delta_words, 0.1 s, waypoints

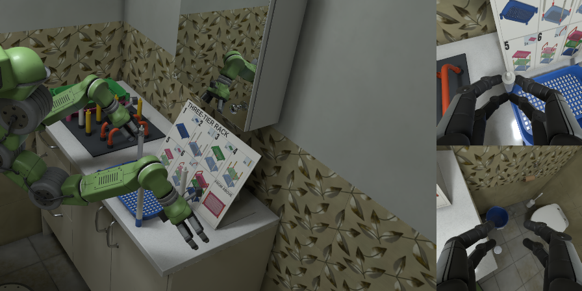R 81 1003 1050, 61 79 -7, 23 -26 -94, 49, tips 19 -32 146, 18 33 147, -18 32 147, -18 -33 147. L -164 991 1540, 58 79 21, 32 2 -95, 18, tips 19 15 145, 18 -18 146, -18 -8 147, -18 7 146. Base. Camera 1142, 8 54 84, 99 -14 0

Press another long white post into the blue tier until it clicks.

R left 1 near 1 open 1t500501500i500499500m500499500r500501500 L left 1 tipaway 0 open 17t500510501i500493500m500487500r500514500 B500500500
